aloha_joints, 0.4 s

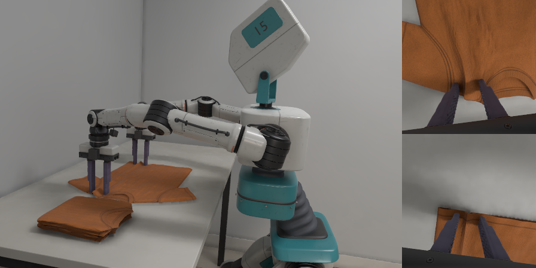R joints 99 24 -110 46 -73 84 109, 626 -271 795, 1 0 -100, -100 -1 -1, 42. L joints 103 2 -126 39 -54 80 -61, 623 108 794, 0 0 -100, -100 -1 0, 43. Torso joints 211. Base. Camera 76 1053 1213, 19 -96 -18, -98 -21 6
[1.797, 0.042, -2.192, 0.676, -0.943, 1.393, -1.060, 0.34, 1.733, 0.427, -1.919, 0.805, -1.270, 1.471, 1.897, 0.33, 0.211, 0.000, 0.000, 0.000]

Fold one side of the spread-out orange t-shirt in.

[1.795, 0.043, -2.193, 0.679, -0.944, 1.390, -1.058, 0.26, 1.727, 0.421, -1.919, 0.790, -1.267, 1.475, 1.888, 0.27, 0.211, 0.000, 0.000, 0.000]
